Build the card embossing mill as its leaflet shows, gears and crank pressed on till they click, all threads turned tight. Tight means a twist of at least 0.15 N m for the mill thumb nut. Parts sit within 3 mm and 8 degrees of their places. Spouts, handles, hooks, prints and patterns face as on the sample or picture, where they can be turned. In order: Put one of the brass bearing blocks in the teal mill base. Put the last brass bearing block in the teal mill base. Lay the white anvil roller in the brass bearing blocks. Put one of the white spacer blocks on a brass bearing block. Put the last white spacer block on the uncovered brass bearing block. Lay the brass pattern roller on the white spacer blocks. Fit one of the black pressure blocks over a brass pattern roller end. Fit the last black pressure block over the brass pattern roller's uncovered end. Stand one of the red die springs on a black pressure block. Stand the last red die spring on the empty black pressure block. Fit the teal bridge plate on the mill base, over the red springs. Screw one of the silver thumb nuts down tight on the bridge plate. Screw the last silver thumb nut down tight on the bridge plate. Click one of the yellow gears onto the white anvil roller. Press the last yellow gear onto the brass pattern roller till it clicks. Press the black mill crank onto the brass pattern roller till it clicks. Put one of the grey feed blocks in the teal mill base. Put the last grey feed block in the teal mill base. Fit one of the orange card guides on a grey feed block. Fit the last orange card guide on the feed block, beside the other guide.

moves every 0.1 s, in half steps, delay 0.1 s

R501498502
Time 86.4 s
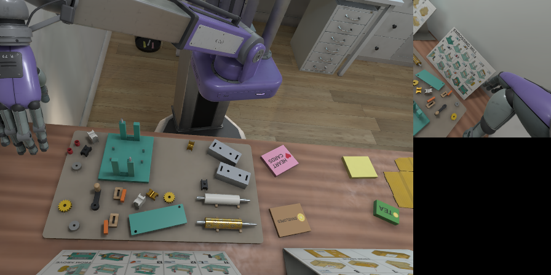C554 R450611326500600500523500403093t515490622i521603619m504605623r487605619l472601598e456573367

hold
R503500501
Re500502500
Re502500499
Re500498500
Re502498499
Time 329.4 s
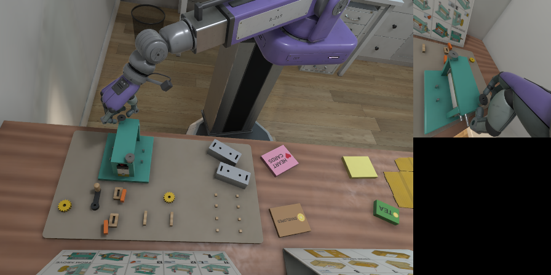C554 R473665372500600502439502421012t517525604i517570605m507535583r491530575l482532565e509611407

R498498496497378499500l500500505
R500496496496376497500m499501503l500500503
R500496496498374496500l500500502
R500498496498376496500m500501501
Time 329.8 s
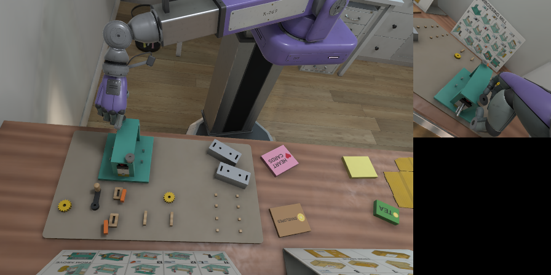C554 R473665371499600501521501402013t517525604i517570605m506536586r492531578l482532570e487611407

R503498496498376496500
R503498496501376497500
R503496496501384497500
R503496496501400497500
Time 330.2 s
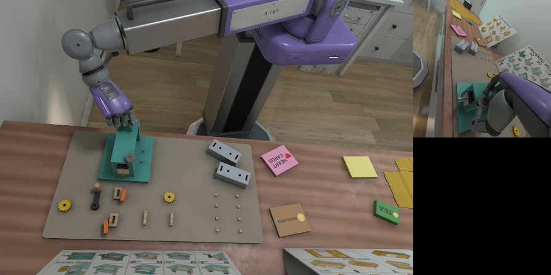C554 R473665371499600500583501444013t517525604i517570605m507536587r492531578l482532570e473612396

R504496498501426497500
R504496498501462497500
hold
R502498499502498499500
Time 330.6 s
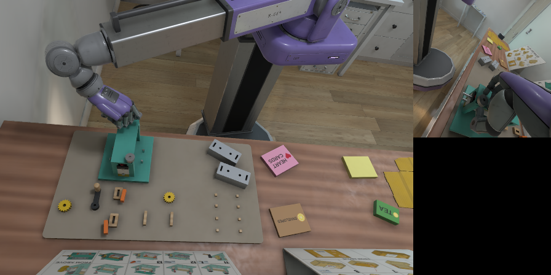C554 R473665370500600500599500484013t517525604i517570605m507536587r492531578l482532570e467612383

hold
hold
R503498501500504500500t500503500i500497500
R503500501500510500500t500505500i500496500
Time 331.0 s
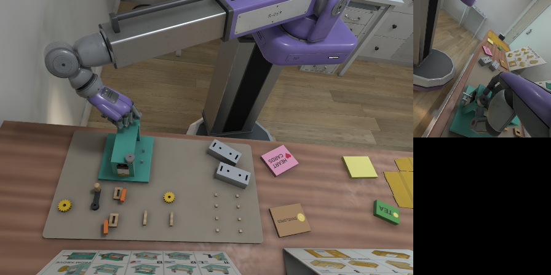C554 R473665370500600501599500484013t517525604i517570605m507536587r492531578l482532570e467612383

R503500501500520500500i500496500
R500498500500532500500i501495500
R500498500498554501500i501495499
R501498502499574503500t500502500i500501500
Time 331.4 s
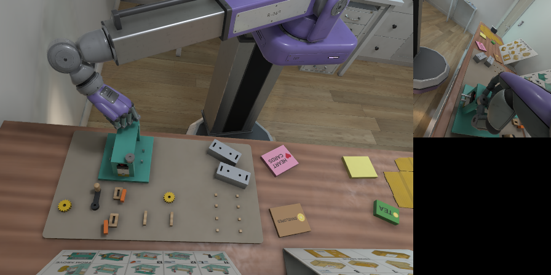C554 R473665370500600500592500461006t517530604i518566605m507536587r492531578l482532570e468612389

R501498502501596502500i500501500
R499498503500614500500t501499500i500498499
R501498502498622501500t501501499i501493498m500499498r500500497l501500499
R502498504499622503500t501504498i501491496m500498496r500499496l501499496
